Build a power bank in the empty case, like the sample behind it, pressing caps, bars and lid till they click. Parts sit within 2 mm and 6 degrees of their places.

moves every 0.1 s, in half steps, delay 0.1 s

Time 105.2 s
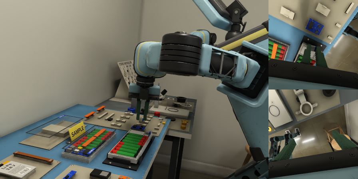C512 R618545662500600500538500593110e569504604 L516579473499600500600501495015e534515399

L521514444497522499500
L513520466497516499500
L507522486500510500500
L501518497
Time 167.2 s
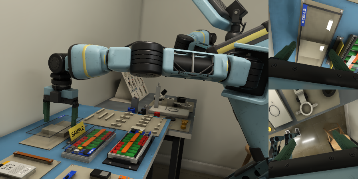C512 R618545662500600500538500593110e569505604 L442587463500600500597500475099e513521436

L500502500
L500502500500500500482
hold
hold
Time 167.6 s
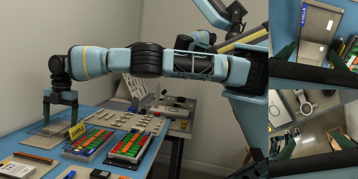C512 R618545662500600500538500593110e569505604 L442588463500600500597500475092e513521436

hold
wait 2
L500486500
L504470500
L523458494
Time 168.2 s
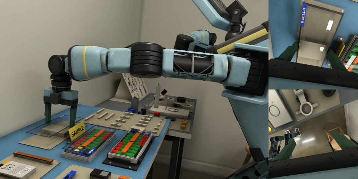C512 R618545662500600500538499593110e569505604 L442587463500600500597500475087e513521436

L549456486
L571468478
Re500500500 L586486476e541478411
L598496475
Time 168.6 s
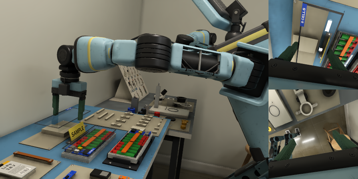C512 R618545662500600500538500593110e569505604 L452578461499600500597501475087e518515422

L608498472
L616500469
L616502469
L611500469
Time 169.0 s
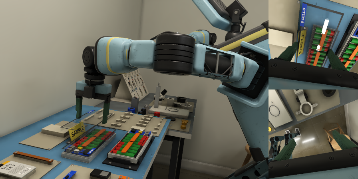C512 R618545662500600500538500593110e569505604 L475578455499600500597501475087e531515402

L606500471
L595500476
L582500478
L566504481
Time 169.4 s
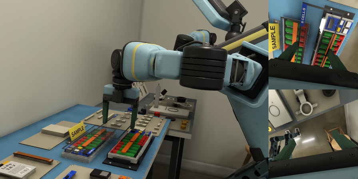C512 R618545662500600500538500593110e569505604 L498578449499600500597501475087e545520388

L551512486
L533520491
L514520496
L502516499
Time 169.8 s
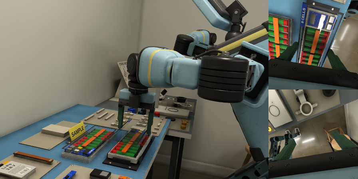C512 R618545662500600500538500593110e569505604 L510580446499600500597501475087e553523383

hold
hold
hold
L500508500
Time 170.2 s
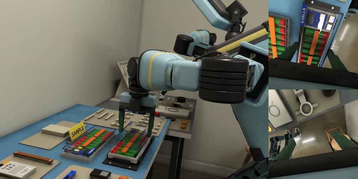C512 R618545662500600500538500593110e569505604 L510583446500600500597500475087e553524383

L500516500
L500516500
L500514500
L500510500
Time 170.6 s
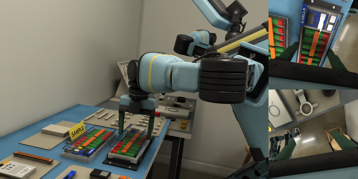C512 R618545662500600500538499593110e569505604 L510585446500600500597500475087e553524383

L500506500
hold
hold
hold
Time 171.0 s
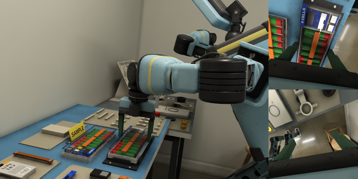C512 R618545662500600500538500593110e569505604 L510587446500600500597500475087e553524383

L502502499500500500510
L500502500500500500507
hold
L500500500
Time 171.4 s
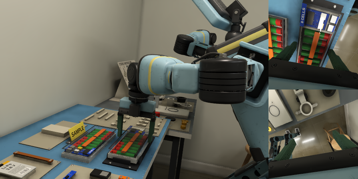C512 R618545662500600500538500593110e569505604 L510587446500600500597500475094e553524383

L500492500
L500482500
L498482492500500500470
L495490480
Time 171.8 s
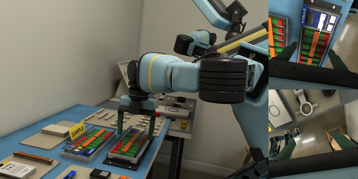C512 R618545662500600500538500593110e569505604 L510585446500600500597500475087e553524383

L494498478
L497500488
L498504496
L500512500
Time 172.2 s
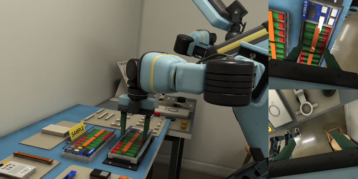C512 R618545662500600501538500593110e569505604 L509584443500600500597500475064e556524381

L500522500
L500528500
L500534500
hold
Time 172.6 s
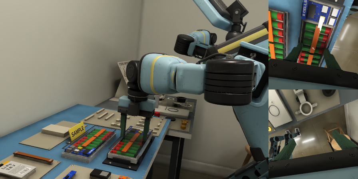C512 R619545662500600500538500593110e569505604 L509585443499600500597500475064e555524382

hold
L500500500500500500500
L499468498500500500536
L498432496
L498410492
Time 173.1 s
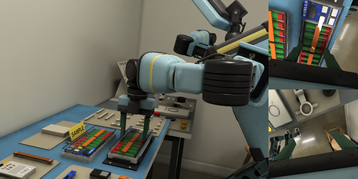C512 R618545662500600500538499593110e569505604 L509583442500600499597500475069e555524382

L490404474
L479408455
L470436435
L467464423
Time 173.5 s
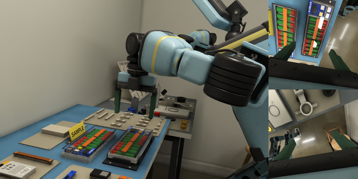C512 R618545662500600500538500593110e569505604 L507562437500600500597500475100e557523381

L469486422
L471498432
L477502445
L482500456
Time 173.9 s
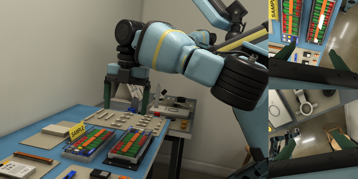C512 R618545662500600500538500593110e569505604 L501558420500600500597500475100e561524379

L486500469
L491500480
L495500489
hold
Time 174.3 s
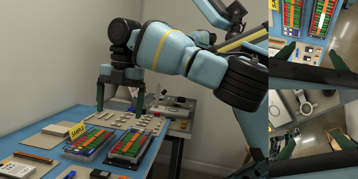C512 R618545662500600500538500593110e569505604 L498558413500600500597500475100e562524378

hold
hold
hold
hold
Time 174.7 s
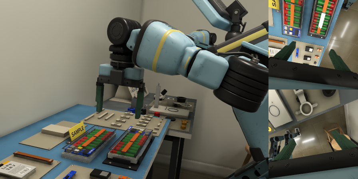C512 R618545662500600500538500593110e569505604 L497558412500600500597500475100e562524378

hold
hold
hold
hold
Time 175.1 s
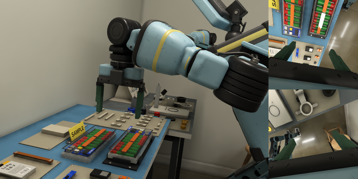C512 R618545662500600500538500593110e569505604 L497558412500600500597500475100e562524378

done
